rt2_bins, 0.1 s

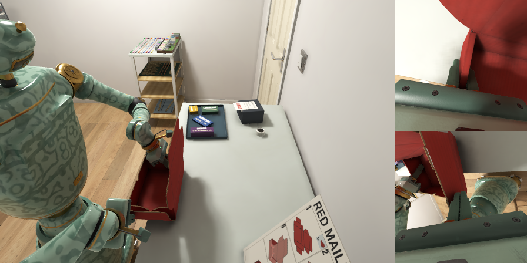R 429 -187 950, -1 61 -79, 1 -79 -61, 0. L 485 116 860, 51 2 -86, 3 -100 0, 9. Base. Camera 678 -559 1552, -10 80 -60, 99 10 -3

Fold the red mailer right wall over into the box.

0 131 140 132 124 127 128 243 128 128 128 128 128 128 238 128 128 128
